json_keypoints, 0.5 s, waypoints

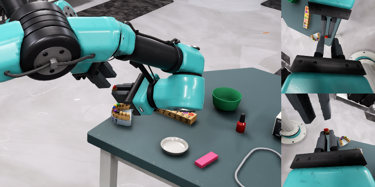R 714 -93 179, -47 82 -33, 71 57 41, 11. L 672 -88 228, 60 -10 -80, -70 -54 -46, 22. Camera 248 -1014 757, 43 76 -49, 88 -46 6
{"right": {"points": [769.8, -191.1, 218.5, 702.7, -101.5, 172.7, 724.5, -84.0, 185.3]}, "left": {"points": [600.2, -76.7, 324.0, 656.8, -99.9, 218.7, 686.6, -76.9, 238.1]}}

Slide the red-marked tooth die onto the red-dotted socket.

{"right": {"points": [765.7, -191.6, 215.9, 700.2, -98.7, 175.0, 719.8, -83.5, 187.6]}, "left": {"points": [600.7, -76.2, 324.0, 657.1, -99.6, 218.6, 686.9, -76.5, 238.0]}}
